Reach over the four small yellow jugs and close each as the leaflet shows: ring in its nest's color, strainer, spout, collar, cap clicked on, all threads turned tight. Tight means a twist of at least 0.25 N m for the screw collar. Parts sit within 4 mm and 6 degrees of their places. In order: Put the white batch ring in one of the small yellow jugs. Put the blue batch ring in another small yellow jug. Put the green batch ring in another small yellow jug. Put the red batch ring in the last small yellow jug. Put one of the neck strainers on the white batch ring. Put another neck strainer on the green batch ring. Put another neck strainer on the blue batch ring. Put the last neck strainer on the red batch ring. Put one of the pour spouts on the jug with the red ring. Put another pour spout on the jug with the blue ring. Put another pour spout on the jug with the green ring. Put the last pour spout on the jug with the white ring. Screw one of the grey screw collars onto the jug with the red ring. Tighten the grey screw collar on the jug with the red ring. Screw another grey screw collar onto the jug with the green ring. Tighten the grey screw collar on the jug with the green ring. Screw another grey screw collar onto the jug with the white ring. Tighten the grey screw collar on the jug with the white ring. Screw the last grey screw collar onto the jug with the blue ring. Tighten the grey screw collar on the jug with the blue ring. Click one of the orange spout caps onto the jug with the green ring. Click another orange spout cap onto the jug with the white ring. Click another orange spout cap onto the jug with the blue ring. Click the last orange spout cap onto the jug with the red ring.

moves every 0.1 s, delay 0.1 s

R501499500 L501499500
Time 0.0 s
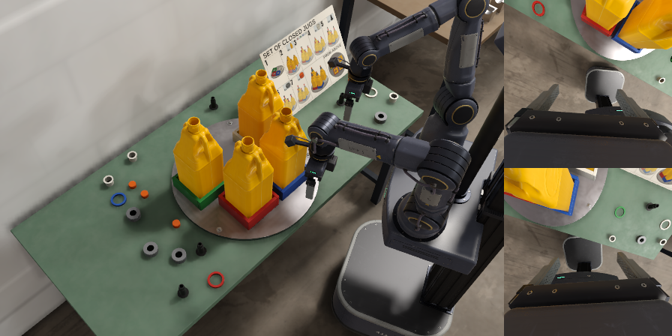C555 R585820538500600500538500592110e655734559 L551818463500600500538500592110e610735418

R501497500 L501497500
R501490500e500491500 L501490500e500491500
R501481500e500482500 L501481500e500482500
R501476500e500477500 L501476500e500477500
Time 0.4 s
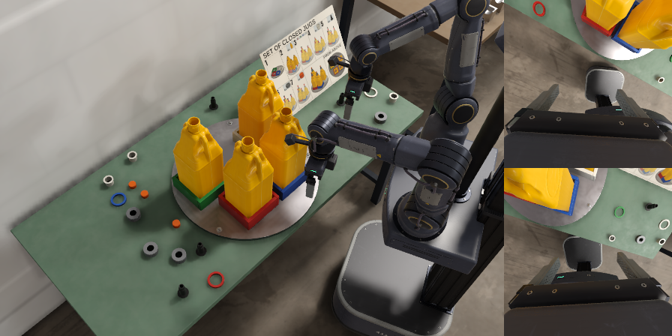C555 R585816538500600500538500592110e656731559 L551814463500600500538500592110e610732418

R501478500e500478500 L501477500e500478500
R501482500e499479500 L501482500e499479501
R501490500e499487500 L501490500e499487501
hold
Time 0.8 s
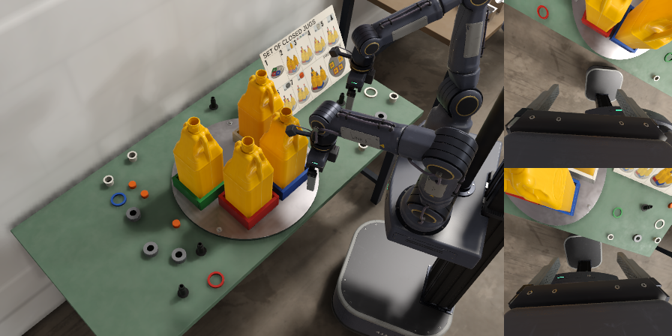C555 R585809538500600500538500592110e655723559 L551807463500600500538500592110e610724418

hold
hold
hold
hold
B503503498
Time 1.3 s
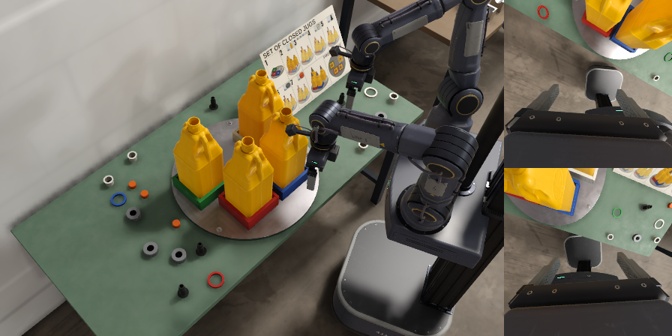C555 R585809538500600500538500592110e655723559 L551807463500600500538500592110e610724418

B509508493
B516515487
B524522481
R500500499 B532529475
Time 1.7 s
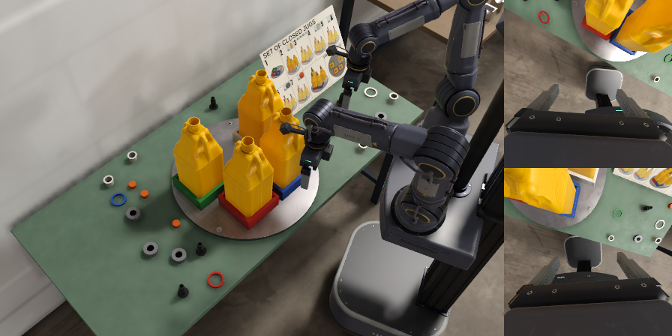C555 R580809538500600500541500591110e650723556 L543807464500600500541500591110e601724417

B538534470
B543539466
B548543462
B551545460
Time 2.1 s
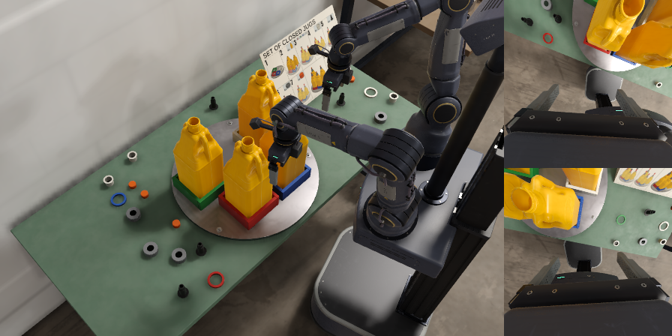C555 R561809538500600500551500586110e635723549 L516807469500600500551500586110e573724416

B553547458
B554547457
B554547458
B552546460
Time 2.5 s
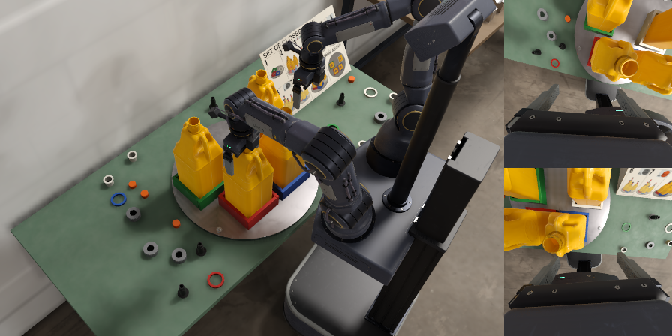C555 R539809541500600500561500579110e616723543 L487807478500600500561500579110e537724418

B548543462
B544540464
B541537467
B534531473
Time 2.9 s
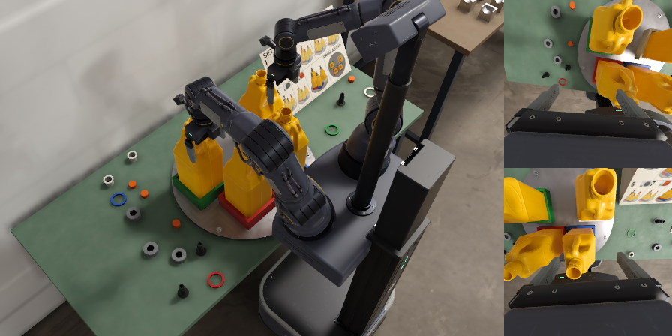C555 R525809544500600500568500573110e598723539 L467807486500600500568500573110e507724423

B527525479
B521519484
L502499499 B513511490
hold
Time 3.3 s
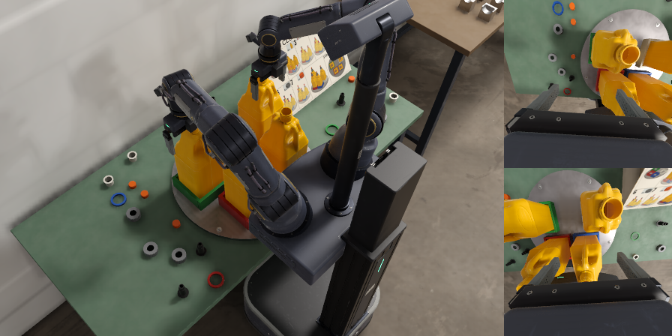C555 R516809547500600500571500570110e590723538 L456807492500600500571500570110e493724427

hold
hold
hold
hold
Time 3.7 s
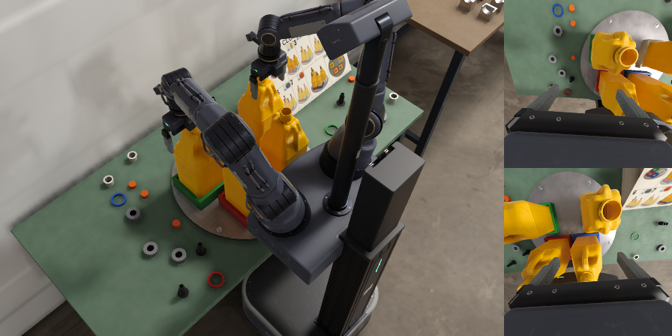C555 R517809547500600500572500570110e590723539 L456807492500600500572500570110e493724427

hold
hold
R503500500500500500466 L500500499500500500466
R510503505 L491506498500502500500
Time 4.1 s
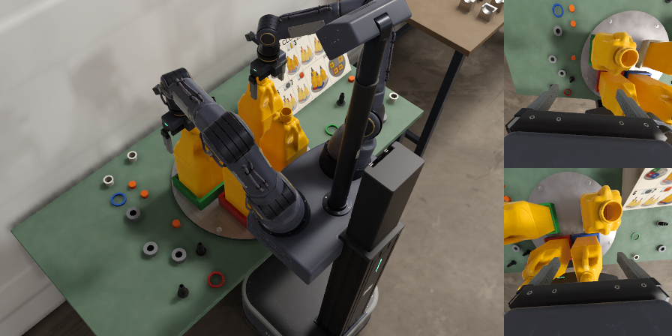C555 R517809547500600500572500570110e590723539 L456807492500600500572500570110e493724427

R520508511500501500500 L481512497500504500500
R530514518500502500500 L469518497500506500500
R537520522500502500500 L461522497500506501500
R540526525500502500500 L457526499500506501500
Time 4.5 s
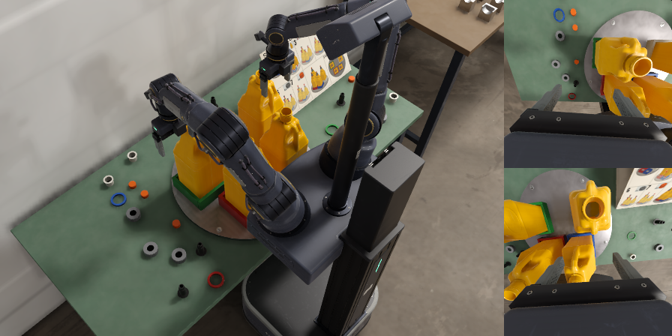C555 R527815554500600500573500568079e596723538 L444814491501600500576500565085e487725433

R541530526500502500500 L458528502500506501500
R540535526 L460532505501507500500
R538538526501502500500 L463536508501507500500
R535540525501502500500 L467538510500506501500
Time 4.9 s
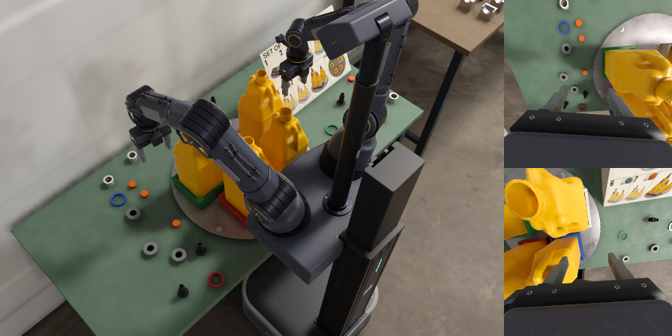C555 R545831567500600500575500566076e600724539 L426829493501600500583499556076e475731443

R533541524500502500500 L469539512500506501500
R531543524500502500500 L470540512500506501500
R529543525 L471540512501506501500
R530544526501502500500 L471541511501507501500
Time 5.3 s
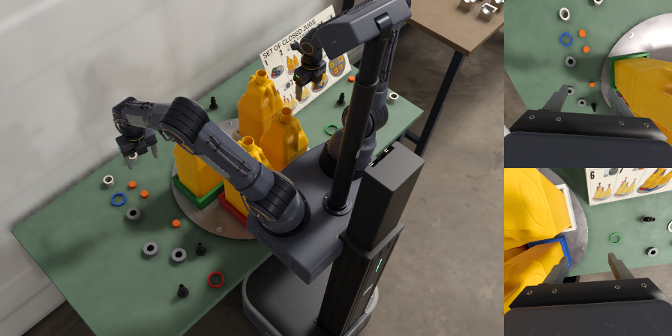C555 R556847576500600499576501565076e594727547 L414844497501600499587500550076e462741454

R529543526501502500500 L471540510501507501500
R530543527501502500500 L470541509500506501500
R530542528501502500500 L469541509500506500500
R532539529 L469540508500506500500
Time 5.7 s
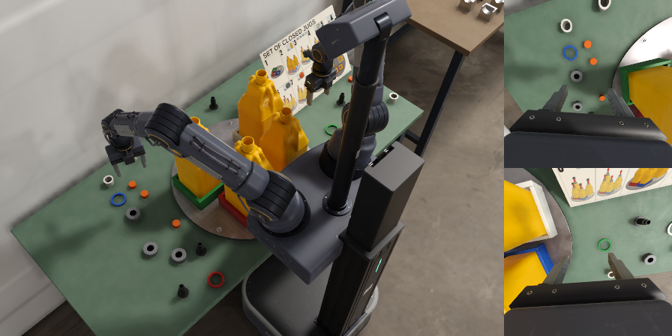C555 R569868589500600500578500562076e589736562 L400863502501600499592499540076e450756461

R533536530500502500500 L469539506501506501500
R536533532500502500500 L468539505501507501500
R538530533501502500500 L469539504501507501500
R540526534501502500500 L474537503500506501500
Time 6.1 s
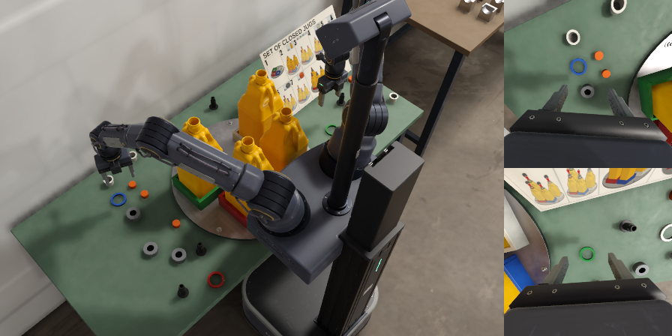C555 R582880601500600499580500561076e594748575 L388878504501600500595499532076e442776465

R542522535 L480531501500506501500
R545517536500502500500 L488521501
R546513536 L495512500501503501500
R547508536501502500500
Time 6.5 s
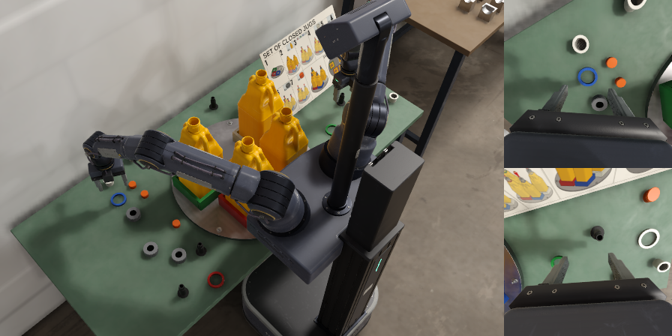C555 R599888616500600499581501558076e607759582 L383888504500600500596500526076e439788467

R547504535501502500500 L500500499500500500500
R547500534501502500500
R546498533500502500500
R540496528500502500500
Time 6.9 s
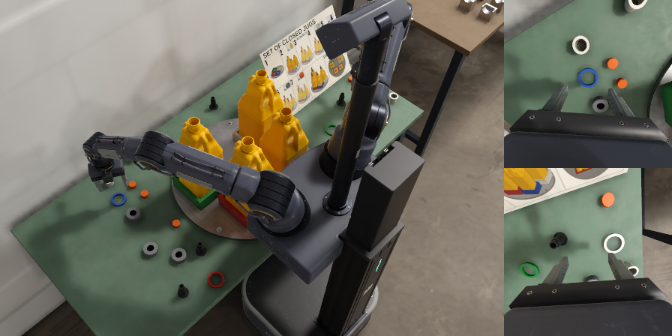C555 R618889631500600499583501556076e617767583 L382888504500600500596500526076e439789468

R533497523501502500500 L501500499
R521498514
R512500507
hold
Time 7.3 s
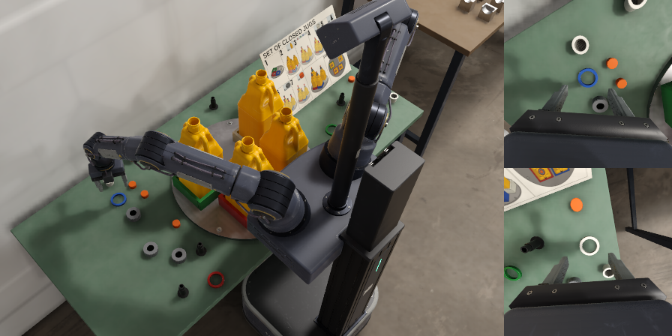C555 R628888638499600500584501555076e621773584 L383888504500600500596500526076e439789468

hold
hold
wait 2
R500498499
L500499498
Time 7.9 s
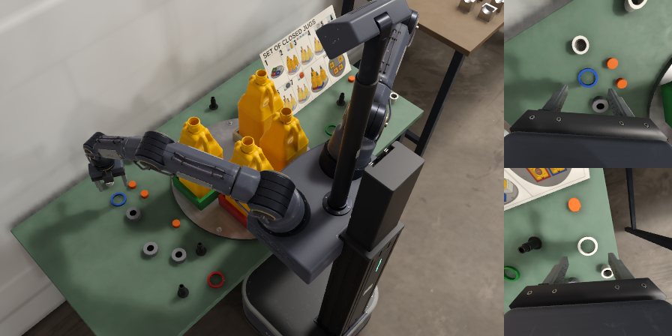C555 R628888638500600500584500555076e621773584 L383888504500600500596500526076e439789468

hold
hold
L501499499
R500501499
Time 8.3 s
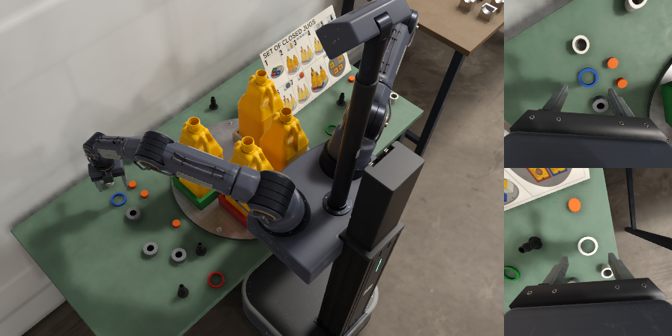C555 R628888638500600500584500555076e621773584 L383888504500600500596500526076e439788467

R500513498
R500528498
R500541498
R500545499
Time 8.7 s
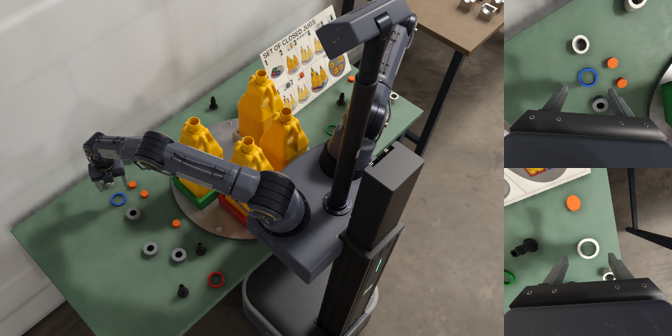C555 R628898638500600500584500555076e622780586 L383888504500600500596500526076e439788467

R500535498
R501521499
R501508499
hold
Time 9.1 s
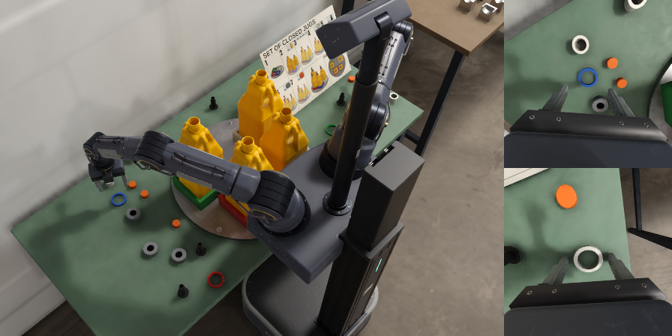C555 R628909637500600500584500555076e622789589 L383888504500600500596500526076e439788467

hold
hold
R500499500500500500460
R500499500500500500460
R500499499500500500460
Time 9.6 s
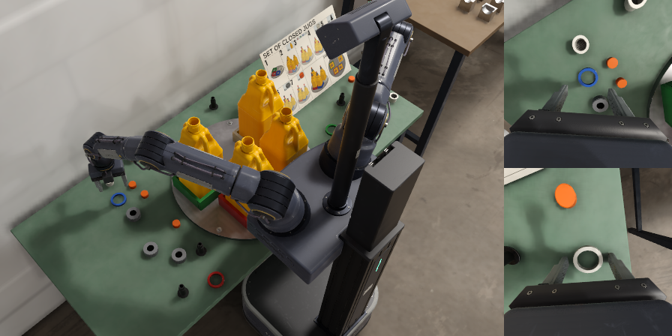C555 R628909638500600500584500555075e622789589 L383888504500600500596500526076e439788467

hold
R500499499500500500460
R500499499500500500490
R500499499500500500490
R500499499500500500490
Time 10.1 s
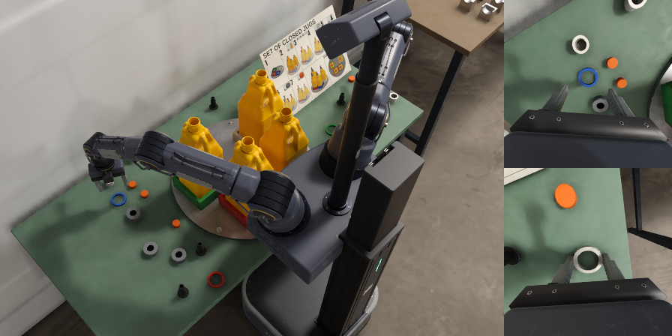C555 R628909637500600500584500555054e622789589 L383888504500600500596500526076e439788467

hold
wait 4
R500487499
R498475498
R491463494
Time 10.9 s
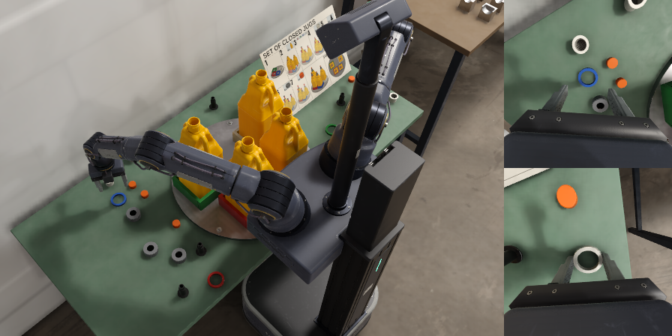C555 R628904637500600500584500555054e622785588 L383888504500600500596500526076e439788467

R482459488
R473455485
R468454482
R465455480
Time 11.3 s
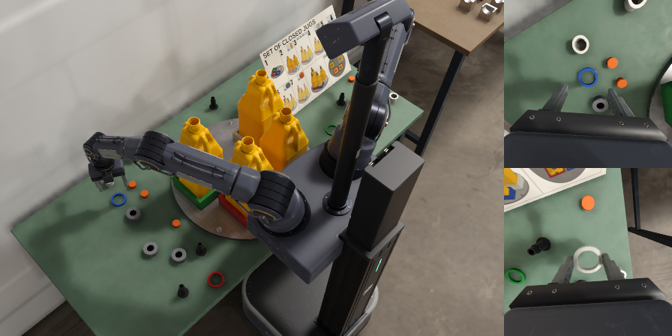C555 R618887632500600500584500555054e616767583 L383888504500600500596500526076e439788467

R465456479
R464457479
R463458478
R462460478
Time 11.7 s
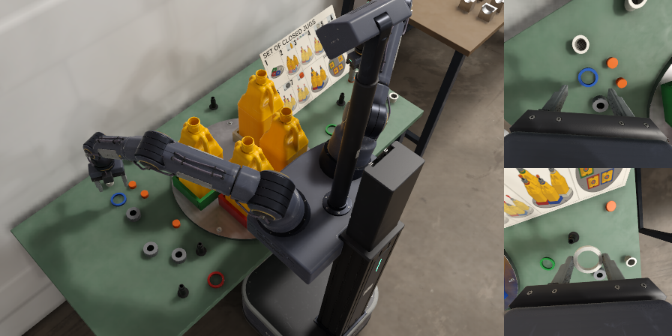C555 R604869623500600500584500555054e609749574 L383888504500600500596500526076e439788467

R462461478e488471475
R462462478e491473474
R461462477
R460463477
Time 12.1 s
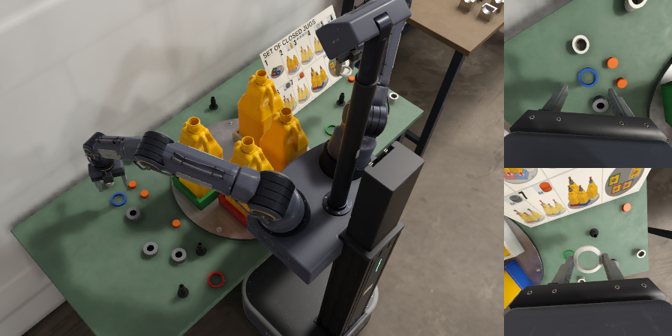C555 R586852613500600500584500555054e605738563 L383888504500600500596500526076e439788467

R459463477
R459464477
R459464476
R459465476
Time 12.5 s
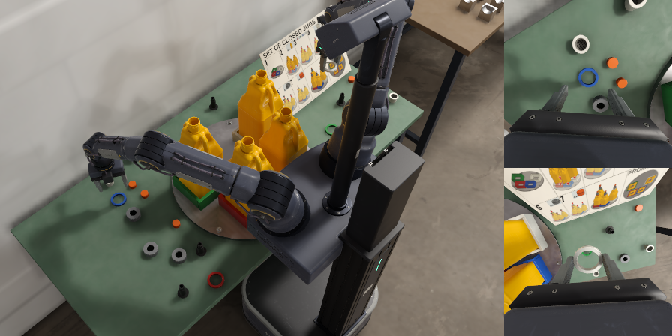C555 R571839605500600500584500555054e602730552 L383888504500600500596500526076e439788467

R459466476
R459467476
R459467477
R457466476
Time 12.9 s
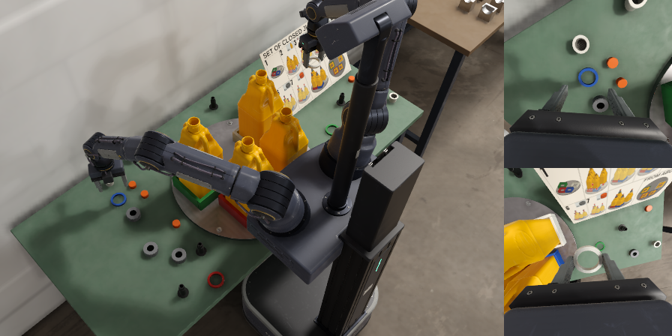C555 R554825595500600500584500555054e602727546 L383888504500600500596500526076e439788467

R458466476
R459467477
R459466476
R459466476
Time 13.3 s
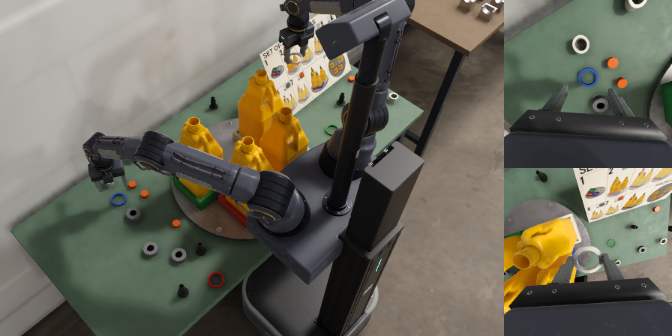C555 R536811585500600500584500555054e599726545 L383888504500600500596500526076e439788467

R459465476
R460464477
R461465477
R466469480
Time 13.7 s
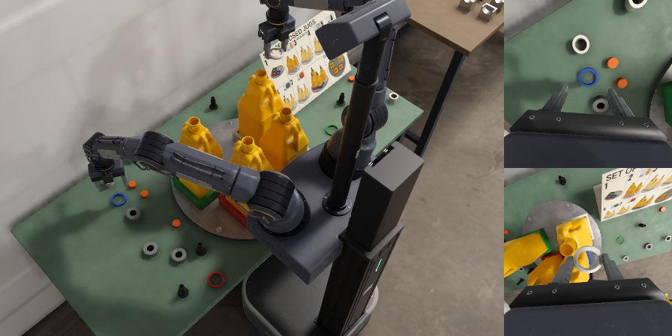C555 R519796575500600500584500555054e592726546 L383888504500600500596500526076e439788467

R474475485
R484484490
R492492494
R497497498
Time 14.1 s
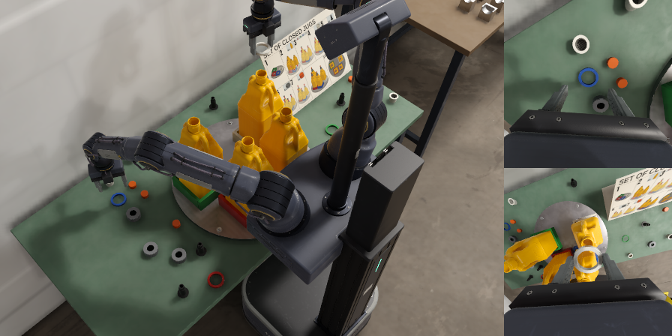C555 R511789571500600500584500555054e586727547 L382888504500600500596500526076e439788467

hold
L501499500
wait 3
R502500500
R503500500
hold
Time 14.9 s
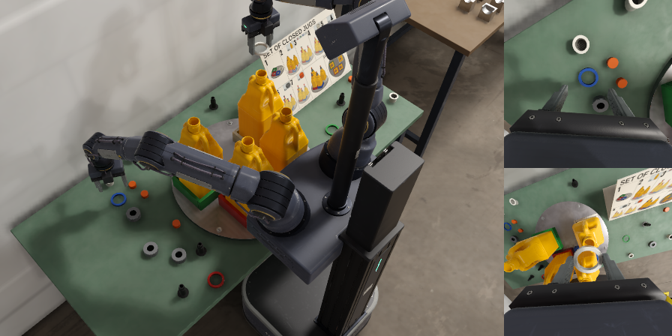C555 R511789571500600500584500555054e586727547 L382888504500600500596500526076e439788467

hold
hold
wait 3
R503518498 L501513500
R504537497 L502529500
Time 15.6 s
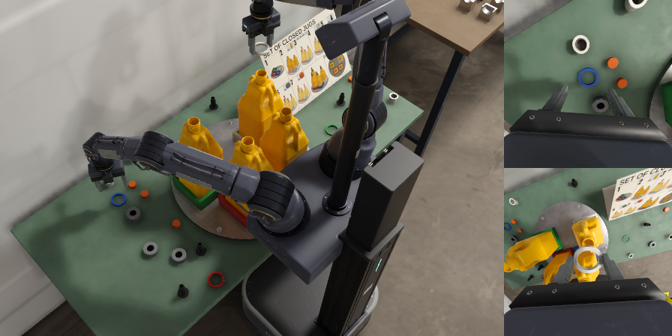C555 R511792570500600500584500555054e586727547 L382890504500600500596500526076e439790468

R504546498 L502542499
R502541499 L501543499
R502535500 L501535499
R501527500e494505509 L501522500
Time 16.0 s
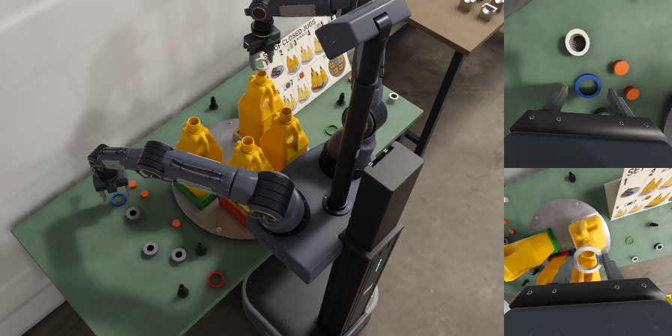C555 R512809570500600500584500555054e585728550 L383907504501600500596499526076e438804470

R501520500e495505508 L500508500
R502519499e495504507
R501518499
R501518500
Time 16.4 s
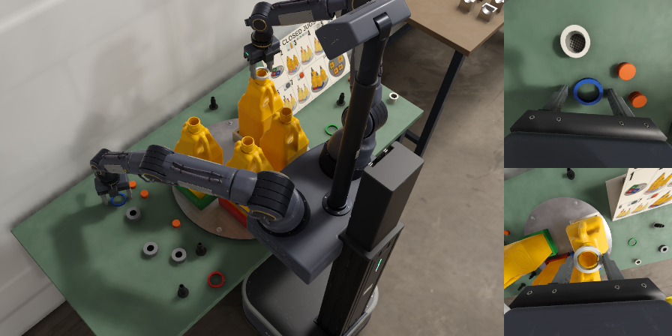C555 R512818570500600500584500555054e583729552 L383909504500600500596500526076e438806470

R501515500
R501511500
R502505499
hold
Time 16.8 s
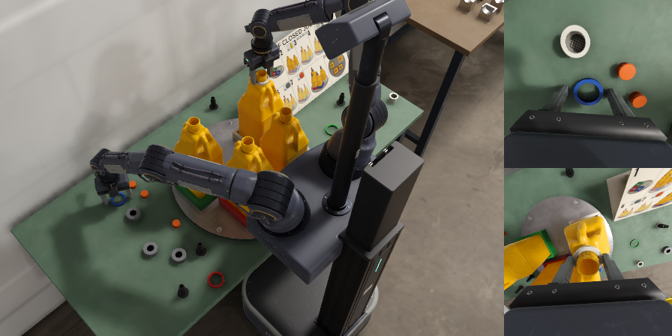C555 R512823570500600500584500555054e581730554 L383909504500600500596500526076e438806470

R501499500
hold
hold
hold
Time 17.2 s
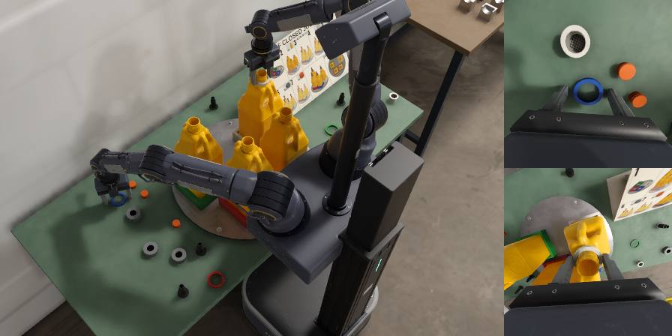C555 R512823570500600500584500555054e581730554 L383909504500600500596500526076e438806470

L502498500
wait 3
R501500499500500500517 L501499500500500500460
L501499500500500500460
L501499500500500500460
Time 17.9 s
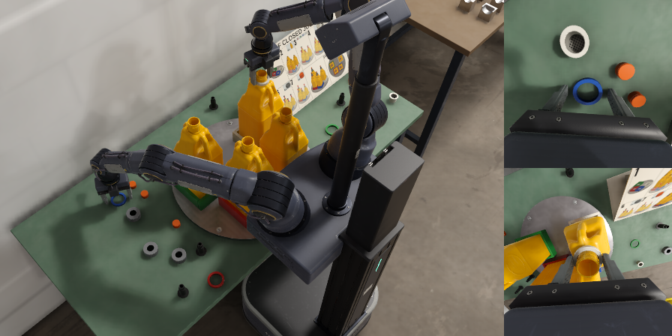C555 R512823570500600500584500555054e581730554 L383909504500600500596500526076e438806470

hold
L501499499500500500460
L501499499500500500490
L501499499500500501490
